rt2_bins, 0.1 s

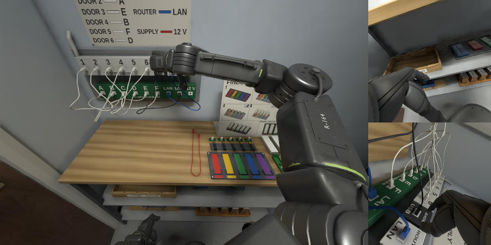R 661 -174 1175, 88 -41 -26, 42 91 0, 12, tips 13 22 104, 13 57 106, 6 37 57, -8 34 51, -18 33 46. L 265 17 661, -23 -32 -92, -97 13 20, 81, tips 13 10 103, 18 -89 104, 3 -90 105, -11 -90 102, -24 -88 86. Base. Head -24 40. Camera 130 -35 1327, 70 -31 -64, -41 -91 0

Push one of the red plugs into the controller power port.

0 117 114 129 133 140 128 216 128 128 128 128 128 128 128 128 129 128 128 128 128 127 128 128 128 128 128 128 128 0 128 128 128 128 128 128 128 128 128 128 128 128 128 128 128 128 128 128 128 128
